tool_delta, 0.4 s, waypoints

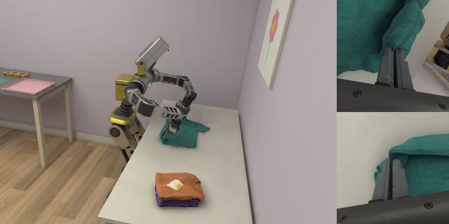R 52 910 1590, -45 89 11, 6 -10 99, 3. L 133 879 1871, -47 88 10, -88 -48 5, 2. Base. Camera 1735, 3 41 91, 100 -8 0

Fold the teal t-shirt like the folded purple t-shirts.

R487499503502504480499 L502469513493501492499 B500500500
